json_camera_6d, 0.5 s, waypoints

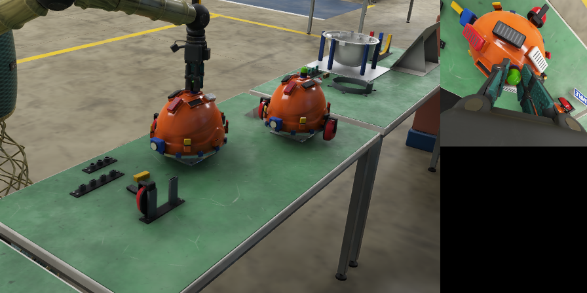R -89 -217 1853, -5 90 43, 27 -40 88, 25. Base. Camera 875, 5 -90 -43
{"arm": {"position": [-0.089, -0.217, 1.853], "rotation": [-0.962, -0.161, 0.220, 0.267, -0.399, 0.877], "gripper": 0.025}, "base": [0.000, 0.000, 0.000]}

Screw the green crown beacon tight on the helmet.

{"arm": {"position": [-0.090, -0.216, 1.854], "rotation": [-0.848, -0.268, 0.457, 0.527, -0.337, 0.780], "gripper": 0.000}, "base": [0.000, 0.000, 0.000]}
